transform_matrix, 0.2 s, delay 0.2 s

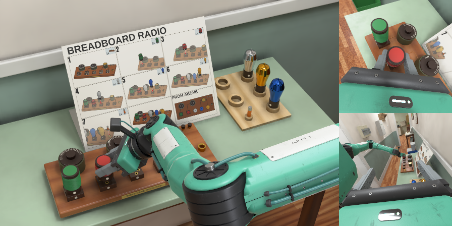R 480 -224 461, 9 99 -7, 99 -10 -9, 110. L 611 609 102, 56 47 -69, 64 -77 -1, 41. Camera -190 1024 1082, 59 -45 -67, -60 -80 1
right matrix: 0.097 0.991 0.089 0.480 0.062 -0.095 0.994 -0.224 0.993 -0.091 -0.071 0.461; gripper: 0.110
left matrix: 0.533 0.636 0.558 0.611 0.431 -0.772 0.467 0.609 0.728 -0.009 -0.686 0.102; gripper: 0.041

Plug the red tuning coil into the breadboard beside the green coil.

right matrix: 0.096 0.991 0.089 0.480 0.061 -0.095 0.994 -0.224 0.993 -0.090 -0.070 0.461
left matrix: 0.538 0.629 0.561 0.611 0.427 -0.777 0.462 0.608 0.727 -0.009 -0.687 0.093; gripper: 0.029
